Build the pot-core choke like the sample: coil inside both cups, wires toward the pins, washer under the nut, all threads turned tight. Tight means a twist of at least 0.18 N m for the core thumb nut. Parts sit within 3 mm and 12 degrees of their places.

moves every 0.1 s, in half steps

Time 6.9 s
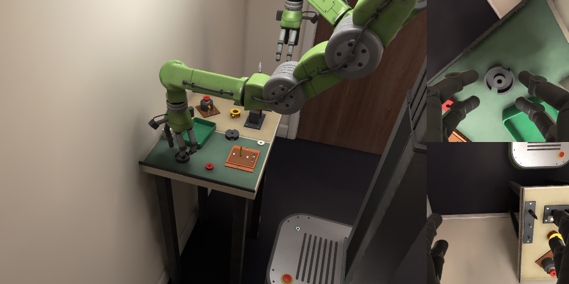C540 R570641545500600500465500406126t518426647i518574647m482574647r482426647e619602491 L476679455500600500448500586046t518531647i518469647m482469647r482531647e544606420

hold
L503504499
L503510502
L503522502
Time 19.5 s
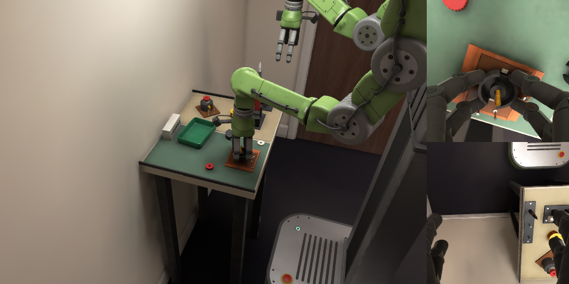C540 R570641545500600500465500406126t518426647i518574647m482574647r482426647e619602491 L523686455500600500499500600029t519522646i518477646m482477646r482523646e579615403

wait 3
Lt500496499i500506498m500507498r500493498
Lt500501500i500501500m500501500r500499500
Li500499500m500499500r500501500
L501500498t500501500i500499500m500499500r500501500
Lt500502500i500498500m500498500r500502500
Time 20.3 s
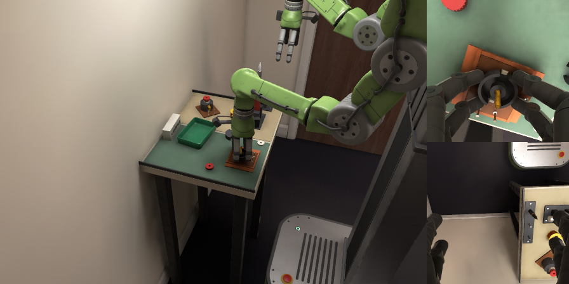C540 R570641545500600500465500406126t518426647i518574647m482574647r482426647e619602491 L523686456500600500499500600033t519525646i518475646m482475646r482525646e579615403

Lt500503500i500497500m500497500r500502500
Lt500504500i500496500m500496500r500504500
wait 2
Lt500501500i500498500r500502500
Lm500499500
Lt499501500
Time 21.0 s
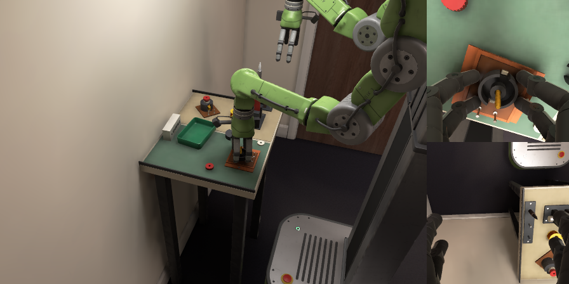C540 R570641545500600500465500406126t518426647i518574647m482574647r482426647e619602491 L523686455500600500499500600043t518529646i518470646m482471646r482530646e579615403

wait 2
L501490498t500499500i500502500m500502500r500498500
L501480498t500493499i500510498m500510498r500490498
L500460500500502500500t500499500i500502500m500502500r500498500
L499444504500506500500t500493499i500510498m500510498r500489498
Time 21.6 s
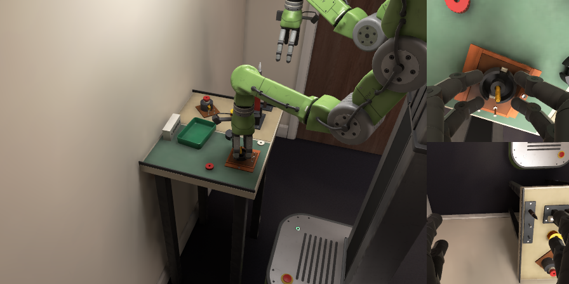C540 R570641545500600500465500406126t518426647i518574647m482574647r482426647e619602491 L523683456500600500500500600035t518526646i518475645m482475646r482525646e580614403

L492426516500514500500t500502501i500496501m500496501r500504501
L482420534498520499500t500502501i500496501
L468436563498526499500
L457464587499530497500
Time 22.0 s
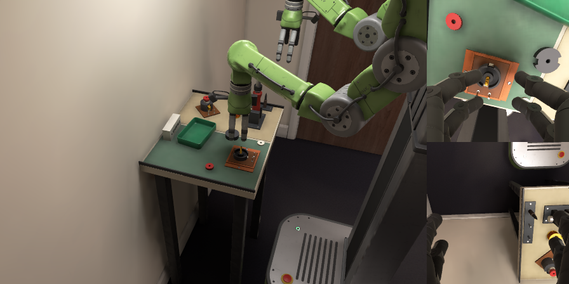C540 R570641545500600500465500406126t518426647i518574647m482574647r482426647e619602491 L520669460500600500510500599037t518527647i518474646m482474646r482526646e574611409

L454492599500532500500
L462510604500534500500
L481520608502534501500
L501518611503534499500
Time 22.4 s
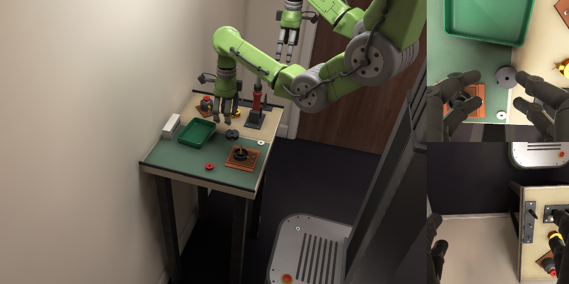C540 R569641546500600500465500406126t518426647i518574647m482574647r482426647e619602491 L512668481500600499533501594039t518528647i518472646m482473646r482528646e561607425

L522518608503532499500
L538518602502530501500
L543522591503526502500
L540524577503520502500
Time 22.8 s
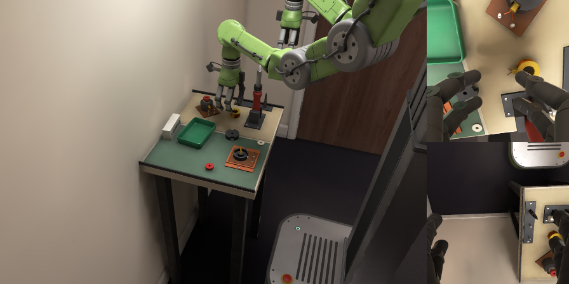C540 R570641546500600500465500406126t518426647i518574647m482574647r482426647e619602491 L517672505500600499555501584039t518528647i518472646m482473646r482528646e557602440

L532530557503514499500
L522532539503510499500
L511528517
L505520503
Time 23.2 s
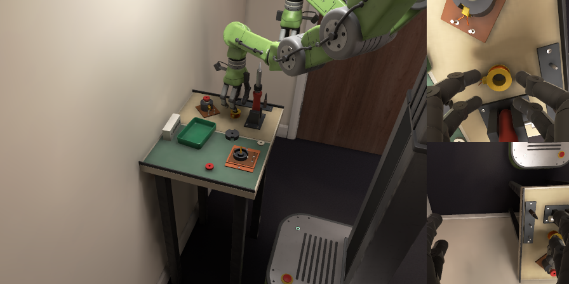C540 R570641546500600500465500406126t518426647i518574647m482574647r482426647e619602491 L522678514500600499561501579039t518528647i518472646m482473646r482528646e557598448

L502510497
hold
hold
hold
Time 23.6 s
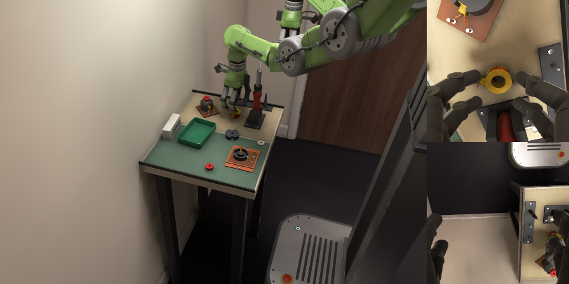C540 R570641545500600500465500406126t518426647i518574647m482574647r482426647e619602491 L522680514500600500561500579039t518528647i518472646m482473646r482528646e557599448

L501504498500498500500
L501510498500494500500
L501518498500488500500
L501524498500486500500
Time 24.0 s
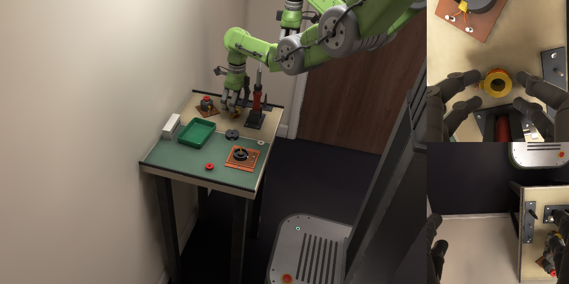C540 R570641546500600500465500406126t518426647i518574647m482574647r482426647e619602491 L522683514500600499557500583039t518528647i518472646m482473646r482528646e556598449

L501526498500490500500
L501522498
L501514498
L501508496502500501500
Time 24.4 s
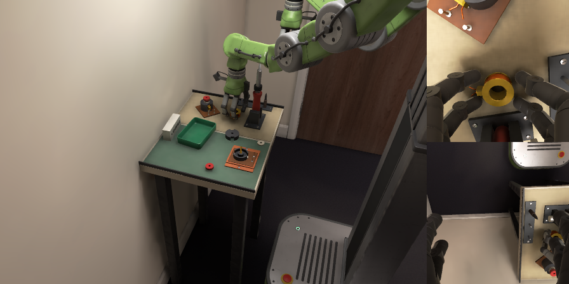C540 R570641546500600500465500406126t518426647i518574647m482574647r482426647e619602491 L522687515500600499554500584039t518528647i518472646m482473646r482528646e555597451

hold
L501500498
hold
L501498498
Lt500497500i500502500m500502500r500498500
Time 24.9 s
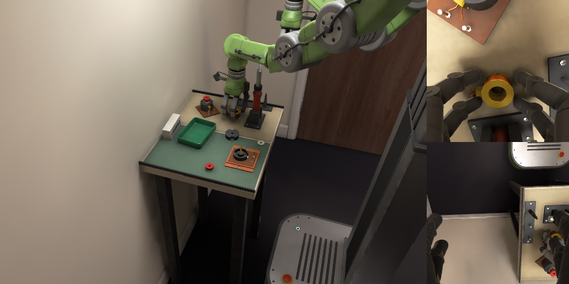C540 R570641546500600500465500406126t518426647i518574647m482574647r482426647e619602491 L522687515500600500554500584039t518528647i518472646m482473646r482528646e555597451

Lt500495500i500504500m500504500r500495500
Lt500495500i500504500m500504500
Lt500495500i500504500m500504500r500496500
Lt500495500i500504500m500504500r500496500
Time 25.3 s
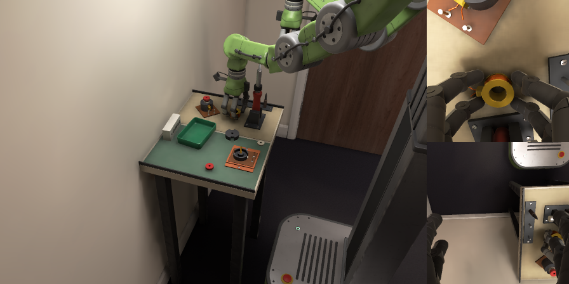C540 R570641546500600500465500406126t518426647i518574647m482574647r482426647e619602491 L522687515500600500554500584030t518522647i518476646m482476646r482523646e556597450

Lt500495500i500504500m500504500r500496500
Lt500495500i500504500m500504500r500496500
Lt500495500i500504500m500504500r500496500
Lt500495500i500504500m500504500r500496500
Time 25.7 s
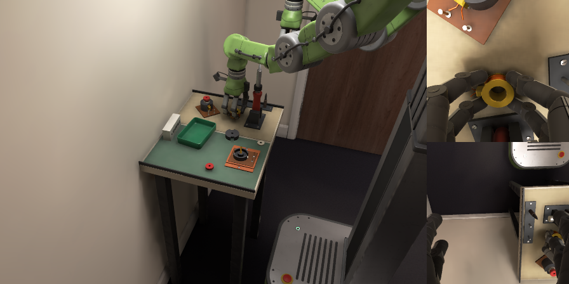C540 R570641546500600500465500406126t518426647i518574647m482574647r482426647e619602491 L522687515500600500554500584019t518516647i518481646m482481646r482519646e556597450

Lt500495500i500504500m500504500r500496500
Lt501500500i500504500m500499500r500495500
Li500504500r500501500
Lt500496499i500503499m500505499r500497499
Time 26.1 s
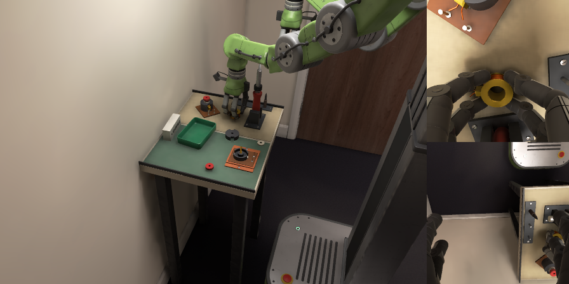C540 R570641546500600500465500406126t518426647i518574647m482574647r482426647e619602491 L522687515500600500554500584014t519514647i518484647m482481647r482516647e556597450

Lt500492497i500508497m500511497r500491497
Lt499489496i500512495m500515495r500486495
Li500512495
Lr500487495
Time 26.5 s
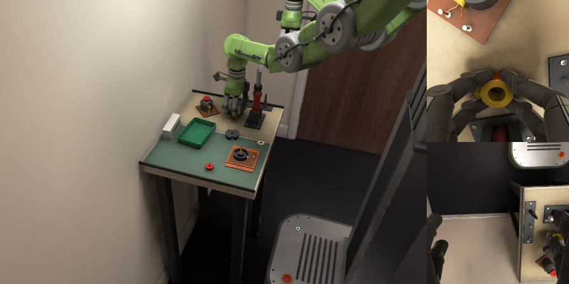C540 R570641546500600500465500406126t518426647i518574647m482574647r482426647e619602491 L522687515500600500554500584008t519510646i518487645m482483646r482515646e556597450

L501492498
L501484496t500493497
L498474492500494500500
L494468479500486500500
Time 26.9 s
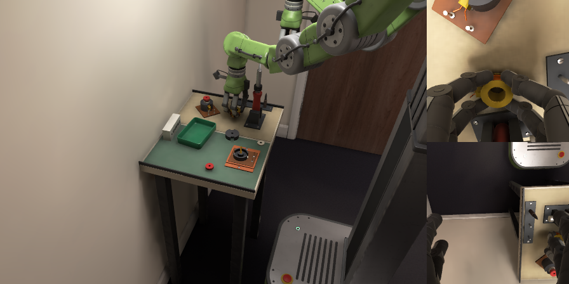C540 R570641546500600500465500406126t518426647i518574647m482574647r482426647e619602491 L522685514500600500553500585007t519510646i518487645m482483646r482515646e556598449

L484466463500472500500
L475470440500460500500
L466474422500442500500
L461476407500426500500
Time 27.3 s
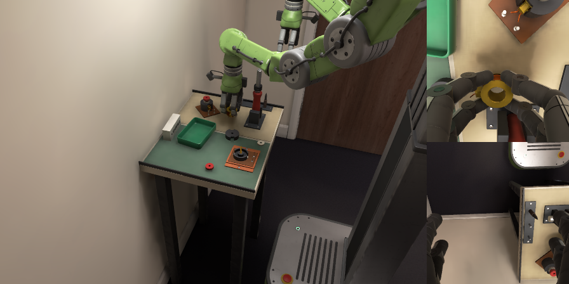C540 R570641546500600500465500406126t518426647i518574647m482574647r482426647e619602491 L517678504500600501527499596007t519510646i518487645m482483646r482515646e558604439

L465478397498414499500
L479478390498406499500
L500478387498402499500i500509497m500514495
L518478387497400501500
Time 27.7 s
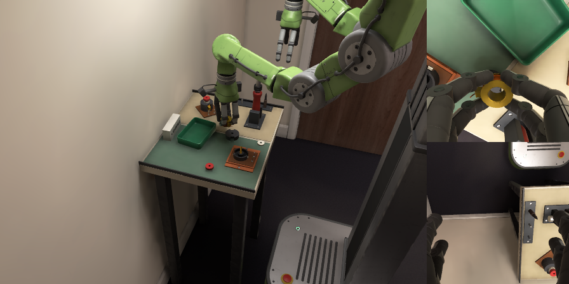C540 R570641545500600500465500406126t518426647i518574647m482574647r482426647e619602491 L512674485500600501472499596007t519510646i518487645m482483646r482515646e563610423

L534480391497404501500
L547486397497412501500
L549498408498428499500
L541512424498446499500
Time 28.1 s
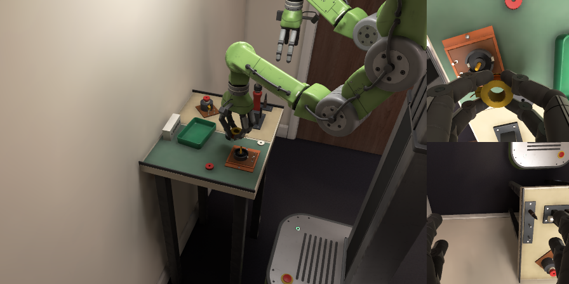C540 R570641545500600500465500406126t518426647i518574647m482574647r482426647e619602491 L519671463500600501420499560007t519510646i518487645m482483646r482515646e575613407

L524530453498468499500
L512544482
L502540497498498499500
L500526500
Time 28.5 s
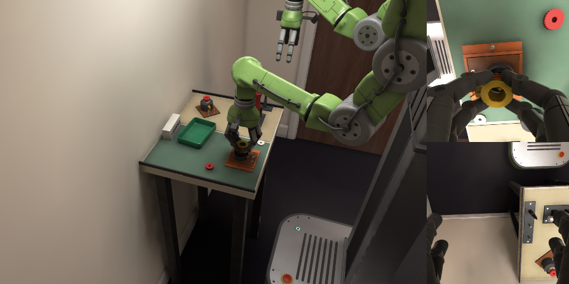C540 R570641545500600500465500406126t518426647i518574647m482574647r482426647e619602491 L524678455500600500410500543007t519510646i518487645m482483646r482515646e580615403

L500510500
hold
hold
L501500498
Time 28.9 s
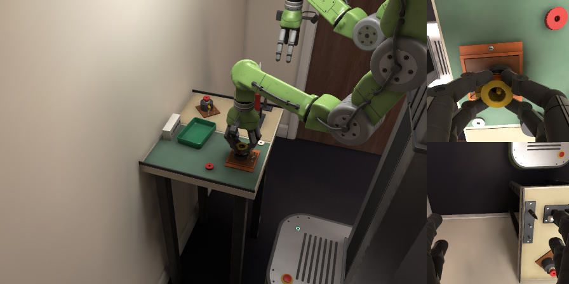C540 R570641545500600500465500406126t518426647i518574647m482574647r482426647e619602491 L523680455500600500410500543007t519510646i518487645m482483646r482515646e580615403

L498502499500502500500i500508497m500514494r500486494
L498506499
L498508499500504500500
L499510497r500487494
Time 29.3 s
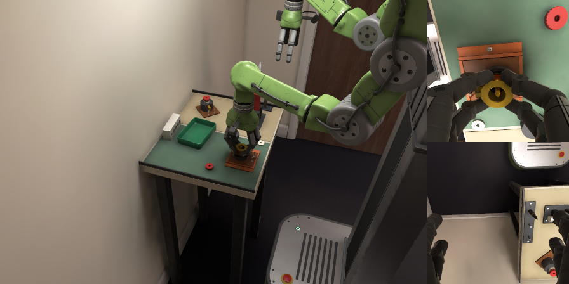C540 R570641545500600500465500406126t518426647i518574647m482574647r482426647e619602491 L523681455500600500410501544007t519510646i518487645m482483646r482515646e579615403

L501508498
L501506498
hold
hold
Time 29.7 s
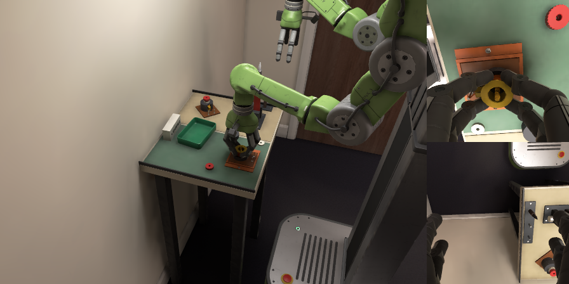C540 R570641545500600500465500406126t518426647i518574647m482574647r482426647e619602491 L523682455500600500411501545007t519510646i518487645m482484646r482515646e579615404

hold
Lt499497499i500504499m500507498r500494498
Lt499500500i500501500m500501500r500499500
Lt500501500i500499500m500499500r500501500
Lt500501500i500498500m500499500r500501500
Lt500502500i500498500m500498500r500502500
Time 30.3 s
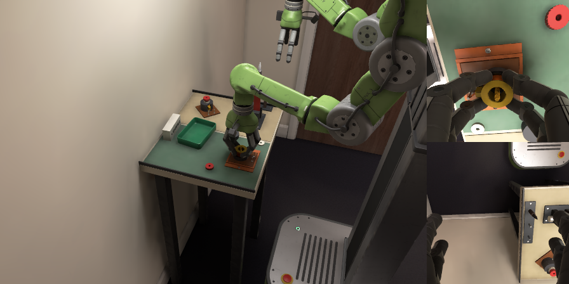C540 R570641545500600500465500406126t518426647i518574647m482574647r482426647e619602491 L523682455500600500411500545010t519512646i518486646m482481647r482517646e579615403

Lt500503500i500497500m500498500r500502500
Lt500511500i500492500m500492500r500508500
Lt499512500i500490500m500491500r500509500
Lt499508500i500493501r500508500
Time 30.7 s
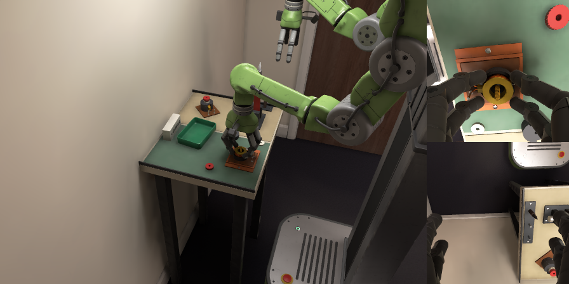C540 R570641545500600500465500406126t518426647i518574647m482574647r482426647e619602491 L523682455500600500411500545026t519521647i518479646m482475647r482523646e579615403

Lt500502500i500498501m500499500r500502500
Lt500499500m500503500r500497500
Lm500505500
hold
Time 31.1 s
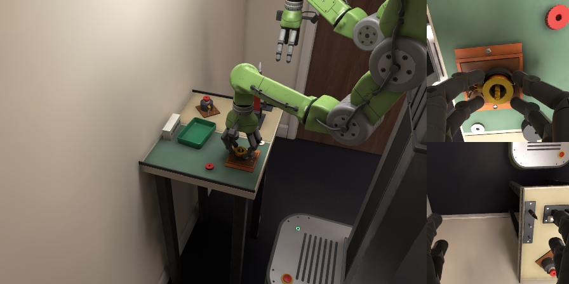C540 R570641545500600500465500406126t518426647i518574647m482574647r482426647e619602491 L523682455500600500411500545031t519523646i518476647m482476647r482524646e579615403

Lm500502500
hold
L501496498t500506500i500494500m500494500r500506500
L501486498t500508500i500492500m500492500r500508500
L499468504500494500500i500493500
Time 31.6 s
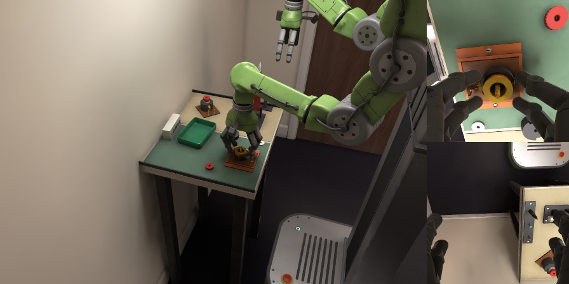C540 R570641545500600500465500406126t518426647i518574647m482574647r482426647e619602491 L523681455500600500411500545042t519529647i518471647m482472647r482529646e579615403

L498450513500486500500
L495450540500470500500
L488466576500452500500
L482490599500442500500
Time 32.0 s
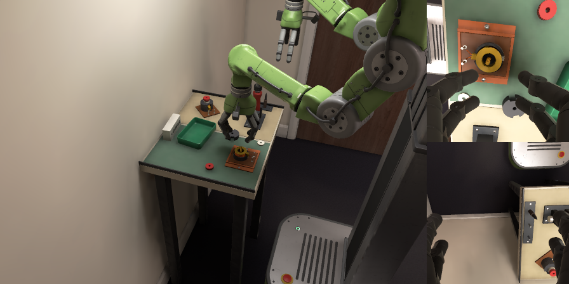C540 R570641545500600500465500406126t518426647i518574647m482574647r482426647e619602491 L521672466500600500402500521046t519531647i518469647m482469647r482531646e575614408

L482510603500440500500
L486524587500448500500
L490532563502462501500
L496532536502478501500
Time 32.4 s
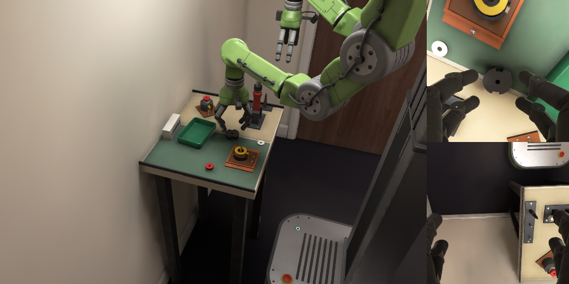C540 R569641546500600500465500406126t518426647i518574647m482574647r482426647e619602491 L518678482500600499401500488046t519531647i518469647m482469647r482531646e566612421

L498526513502490501500
L500516500
hold
L502502497
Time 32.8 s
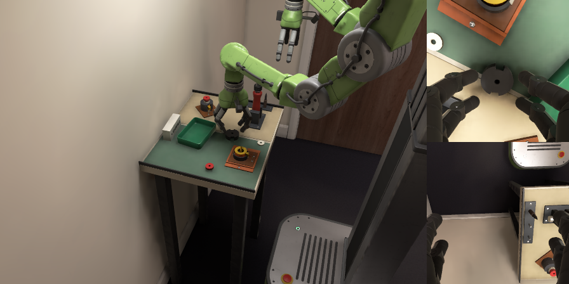C540 R570641545500600500465500406126t518426647i518574647m482574647r482426647e619602491 L517681483500600499401500486046t519531647i518469647m482469647r482531646e565612423

hold
L501500498
L501502498
L501506498
L501514498
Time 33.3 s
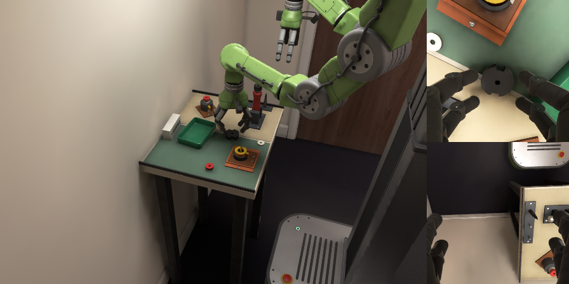C540 R570641546500600500465500406126t518426647i518574647m482574647r482426647e619602491 L518682483500600499401500486046t519531647i518469647m482469647r482531646e565612423

L501522498
L501526498
L500524500
L500518500
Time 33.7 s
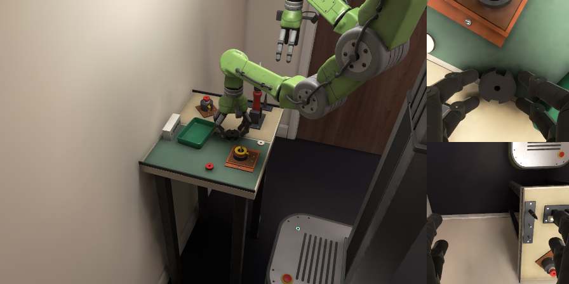C540 R570641545500600500465500406126t518426647i518574647m482574647r482426647e619602491 L517686484500600499401500486046t519531647i518469647m482469647r482531646e564612424

L501512498
L501504498
L502502497
hold
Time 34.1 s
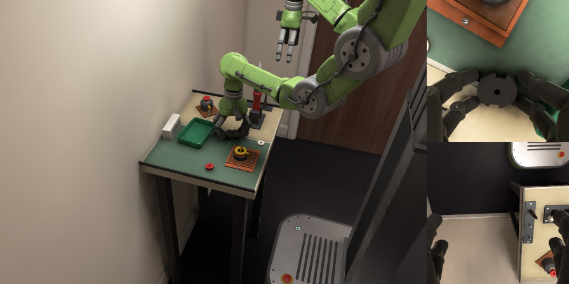C540 R570641545500600500465500406126t518426647i518574647m482574647r482426647e619602491 L517688484500600499401500486046t519531647i518469647m482469647r482531646e564612424

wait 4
Li500500499
hold
hold
Lt500495500i500504500m500505500r500495500
hold
Lt500495500
L501500498t500495500i500504500m500505500r500495500
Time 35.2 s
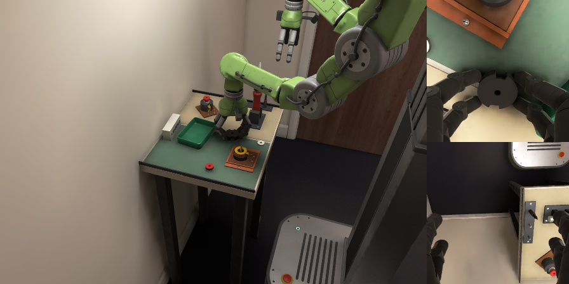C540 R570641545500600500465500406126t518426647i518574647m482574647r482426647e619602491 L518688483500600500401500486037t519526646i518473646m482473647r482527646e564612424

Lt500495500i500504500m500505500r500495500
Lt500495500m500505500
Lt500501500i500499500m500505500r500499500
Lt500497499i500504499m500505499r500496499
Lt500493498i500510498m500511497r500490497
Lt500489496i500516495m500516495r500485495
L499498497r500485495
